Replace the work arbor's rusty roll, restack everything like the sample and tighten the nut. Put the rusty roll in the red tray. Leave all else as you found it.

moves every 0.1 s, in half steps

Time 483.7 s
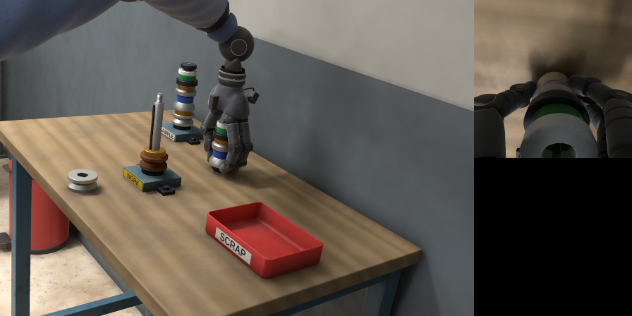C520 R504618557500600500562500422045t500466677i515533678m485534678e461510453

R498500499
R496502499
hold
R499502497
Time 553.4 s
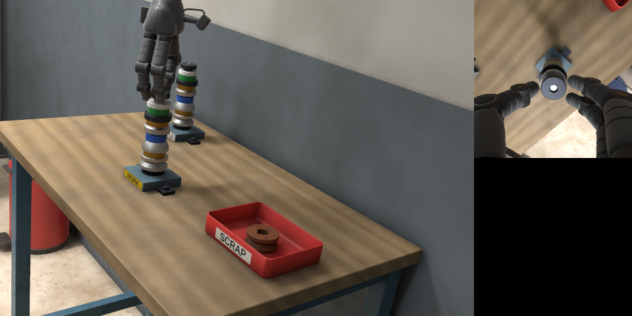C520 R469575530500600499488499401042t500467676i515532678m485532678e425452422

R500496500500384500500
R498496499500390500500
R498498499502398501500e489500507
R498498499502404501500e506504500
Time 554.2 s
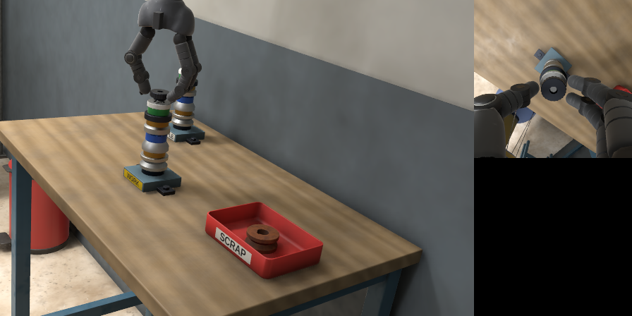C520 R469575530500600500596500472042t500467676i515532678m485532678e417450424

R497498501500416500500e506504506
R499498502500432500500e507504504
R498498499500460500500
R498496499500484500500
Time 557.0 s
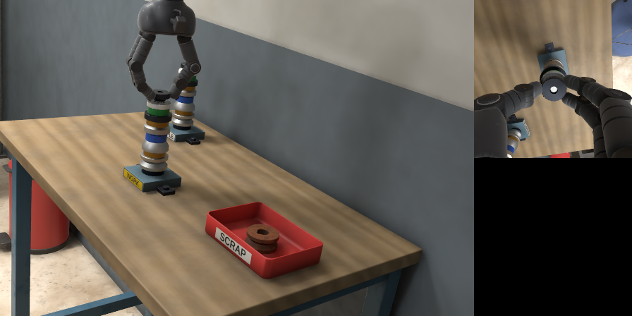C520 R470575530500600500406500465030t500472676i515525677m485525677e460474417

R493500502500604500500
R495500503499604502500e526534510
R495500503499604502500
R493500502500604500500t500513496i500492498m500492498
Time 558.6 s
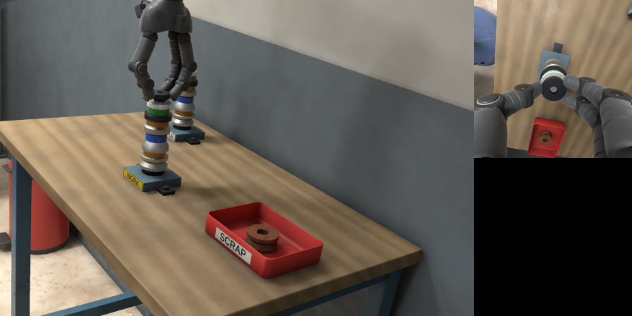C520 R469575529500600500571500570030t500472676i515524677m485525678e468483419

hold
hold
R499500504501500498500
hold
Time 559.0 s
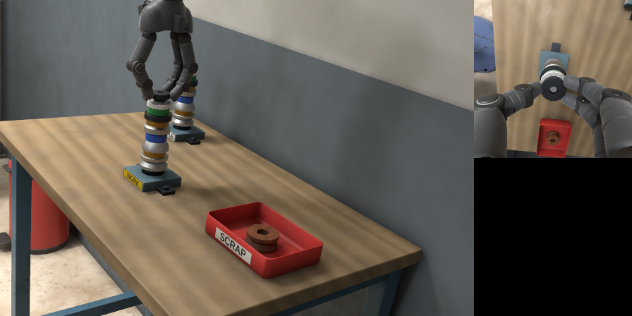C520 R469575529500600500575500566030t500472676i515524677m485525677e466482419

hold
R497498501500500500500t500514496i500493498
hold
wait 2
R497498501500500500500
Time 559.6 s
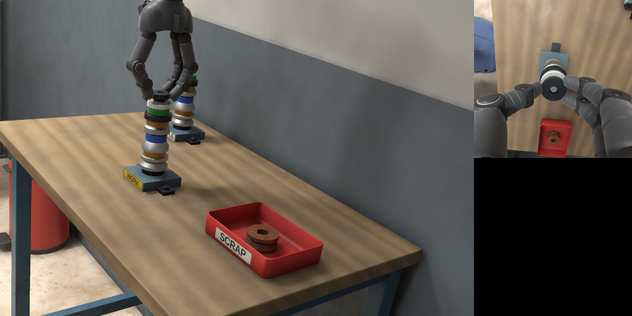C520 R469575529500600500576501565030t500473676i515525677m485525677e466482419

hold
R497498501
hold
R497498501500500500500
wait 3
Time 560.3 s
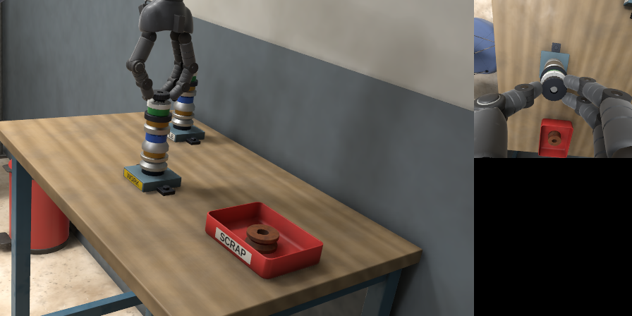C520 R469575529499600500576501565030t500473676i515525677m485525678e467482419

R497498501501494498500t500510497i500494499m500494499e495496503
R499498504501488498500t500504499i500498500m500498500e487488500
R499498504501484498500t500499500i500501500m500501500e483482501
R499500502500478500500t500498500i500502500m500502500
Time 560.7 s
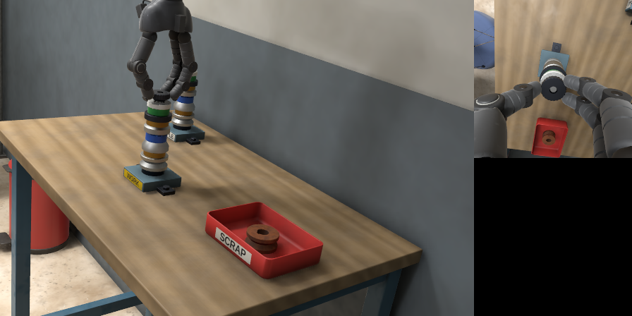C520 R469575530500600500570500571032t500471677i515525678m485526678e464479418

R497500501500464500500t500498500i500504500m500504500
R499500502500448500500t500497500i500504500m500505500
R497496501500424500500
R496496501500404500500t500498500i500502500m500502500
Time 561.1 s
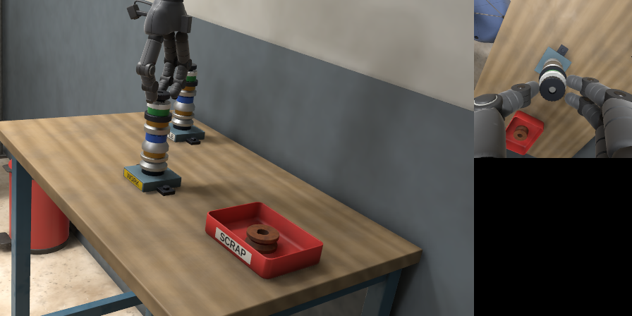C520 R469575530500600500532500595040t500467677i515529678m485531678e462476418

R496496501500396500500e471472499
R497496501500394500500i500501500
R498496499500392500500i500502500m500501500e464468501
R496498501500390500500
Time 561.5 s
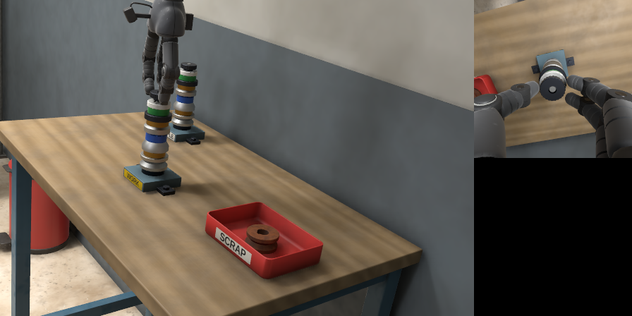C520 R469575530500600499455500590042t500467677i515531678m485531678e455469418

R496498501501390498500e461470503
R497498501503390499500
R498496499500388500500e457470503
R498498499500386500500
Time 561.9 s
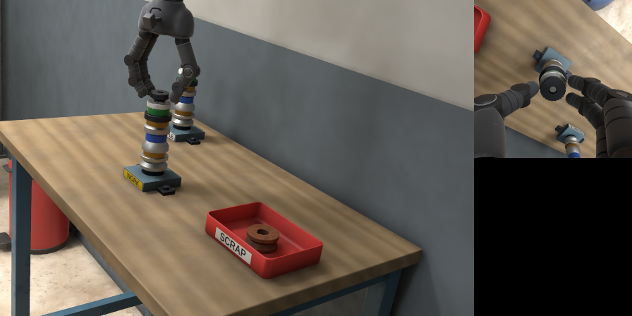C520 R469575529500600500404500529042t500467677i515532678m485532678e446463418

R495496503500384500500e451472510
R497496501500384500500
R497496501501384498500
R498498499503384499500e451478510
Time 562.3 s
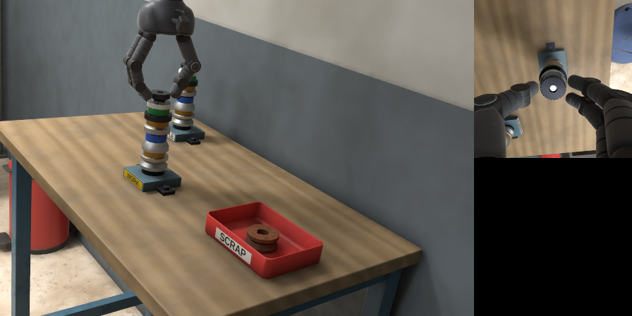C520 R469575530500600500415500447042t500467677i515532678m485532678e435456420

R496498499500384500500
R496496501500384500500
R497496501500382500500
R498498499502384501500
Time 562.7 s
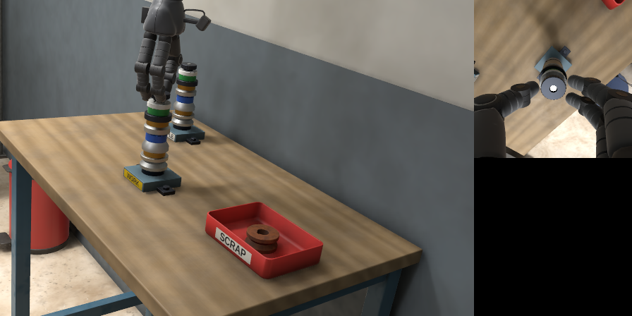C520 R469575530500600499485499401042t500467677i515532678m485532678e424452423

R497498501502388501500
R497498501501394498500e472496514
R497498501501400498500e489500509
R498498499500402500500e503502505
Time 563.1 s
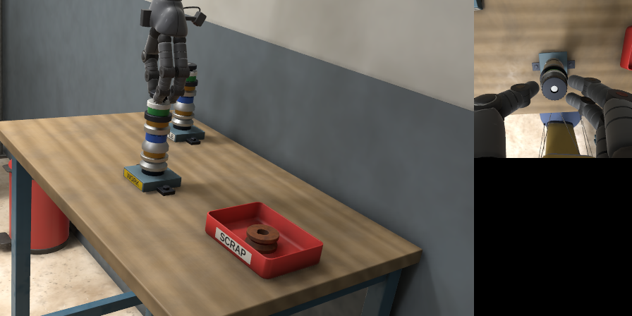C520 R469575530500600500558500418042t500467677i515532678m485532678e417450425

R500496500500404500500e506504502
R498498499500404500500e506504502
R496498501500404500500e506504502
R496496501500402500500e506502502
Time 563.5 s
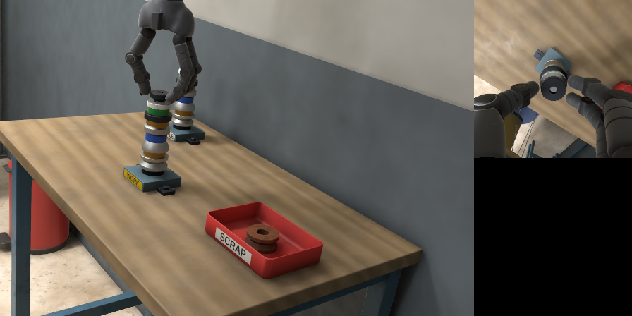C520 R469575530500600500594500467042t500467677i515532678m485532678e417450425

R497498501500402500500e505504504
R498498499500404500500e505504504
R498498499501416498500e505504504
R498498499501434498500e505504504
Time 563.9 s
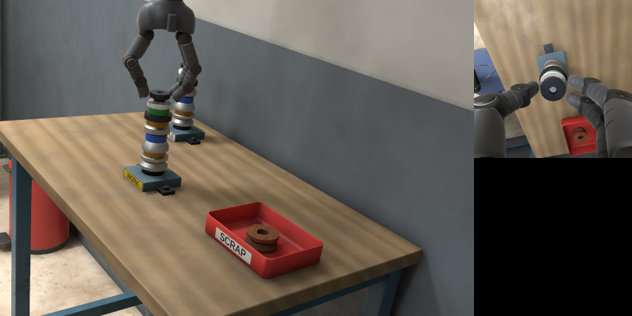C520 R469575530500600500592500539042t500467677i515532678m485532678e417450424

R497498501500460500500
R497498501500484500500
hold
hold
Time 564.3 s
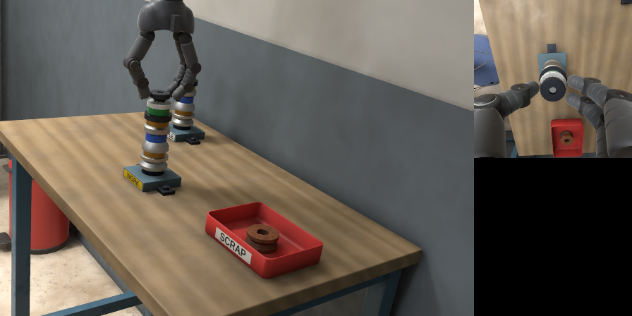C520 R469575530500600500587500550042t500467677i515532678m485532678e417450425

Rt500503500i500498500m500498500e514506502
R498496499500504500500t500505500i500496500m500495500
R497496501500508500500t500505500i500496500e521508498
R498498499498514499500t500505500i500496500m500495500e524510497
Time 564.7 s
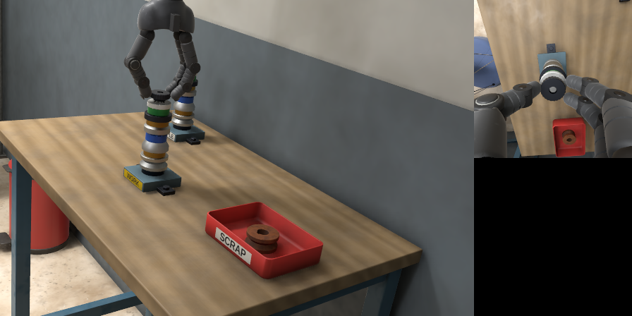C520 R469575530500600500589500546035t500470677i515528678m485528678e419450424

R497500501500528500500t500500499i500496500m500496500
R497500501500548500500t500503499i500499500m500499500e547516490
R498498499500578500500t500509497i500496499m500496499
R498498499500604500500t500515496i500493498m500492497
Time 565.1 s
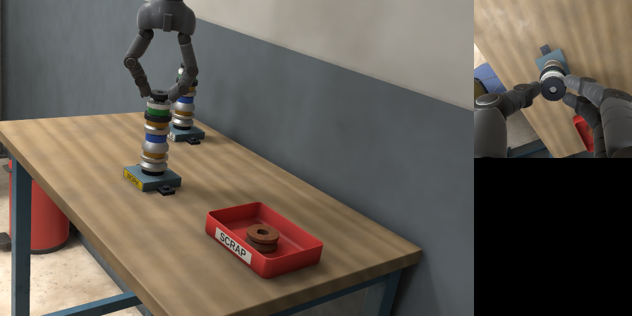C520 R469575530500600500600500504031t500471676i515525677m485526678e428453421

R497498501500616500500t500516495i500492497m500490496
R497498501498620499500t500516495i500491498m500489497
R498498499498620499500t500514496i500492498
R498498499500620500500m500490498
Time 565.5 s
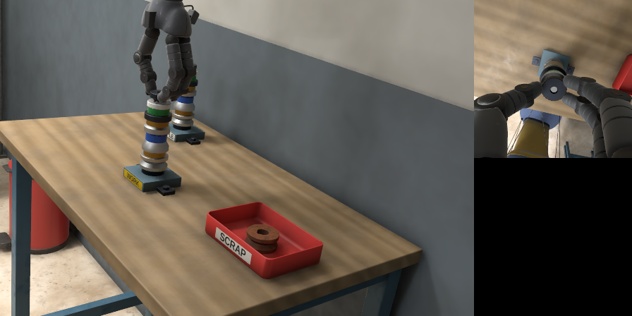C520 R469575530500600500568500427029t500473676i515525677m485525678e438458419

R498498499500616500500t500512496i500493498
R498500499500614500500t500511496i500494498m500492497
R496500499500614500500t500511497i500495499m500493498
R496500499500612500500t500510497i500496499
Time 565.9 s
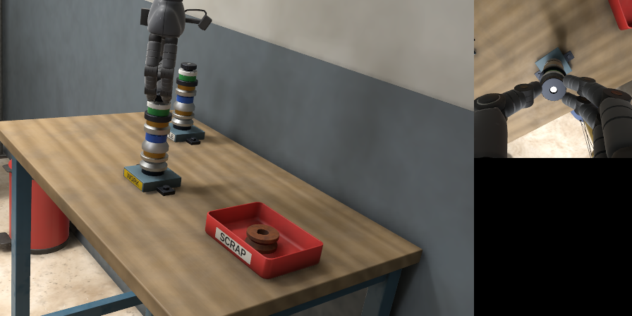C520 R469575530500600501491501400030t500472677i515524677m485525678e450465417

R496500501499604502500t500511497
R496498501499592502500e526528510
R496500501498588499500
R494500500498594499500e522526511
